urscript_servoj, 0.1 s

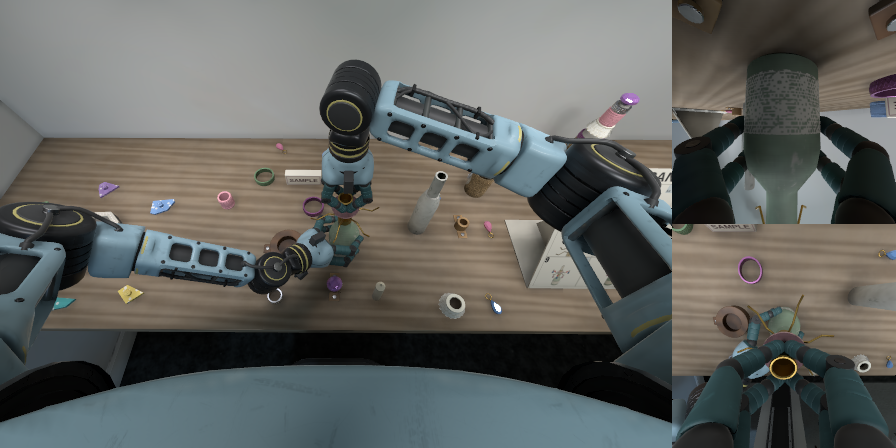R joints 70 19 -75 98 72 -100 164, 433 -19 228, 0 0 -100, 0 -100 0, 0, tips 19 -7 130, 19 8 130, -19 7 130, -19 -6 130. L joints 60 34 -118 102 -43 -35 22, 439 -20 75, 60 -67 -44, 74 67 1, 66, tips 19 39 131, 19 -43 131, -19 -37 131, -19 34 131. Torso joints 780. Base. Head 0 60. Camera 120 0 683, 50 0 -87, 0 -100 0
servoj([1.2234, 0.3371, -1.3091, 1.7067, 1.2609, -1.7485, 2.8667]) # right
rq_move(255) # right
set_thumb([0.019, -0.007, 0.130]) # right
set_index([0.019, 0.008, 0.130]) # right
set_middle([-0.019, 0.007, 0.130]) # right
set_ring([-0.019, -0.006, 0.130]) # right
servoj([1.0450, 0.5920, -2.0635, 1.7833, -0.7441, -0.6189, 0.3814]) # left
rq_move(104) # left
set_thumb([0.019, 0.039, 0.131]) # left
set_index([0.019, -0.043, 0.131]) # left
set_middle([-0.019, -0.037, 0.131]) # left
set_ring([-0.019, 0.034, 0.131]) # left
set_torso([0.780])
set_base([0.000, 0.000, 0.0000])
set_head([0.0010, 1.0503])

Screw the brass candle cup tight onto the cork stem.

servoj([1.2245, 0.3362, -1.3085, 1.7064, 1.2620, -1.7496, 2.8667]) # right
rq_move(216) # right
set_thumb([0.018, -0.020, 0.131]) # right
set_index([0.019, 0.020, 0.131]) # right
set_middle([-0.019, 0.019, 0.131]) # right
set_ring([-0.019, -0.019, 0.131]) # right
servoj([1.0405, 0.5932, -2.0639, 1.7794, -0.7484, -0.6165, 0.3871]) # left
rq_move(138) # left
set_thumb([0.019, 0.004, 0.122]) # left
set_index([0.020, 0.010, 0.111]) # left
set_middle([-0.018, 0.012, 0.109]) # left
set_ring([-0.018, -0.012, 0.110]) # left
set_base([0.000, 0.000, 0.0003])
set_head([0.0012, 1.0488])
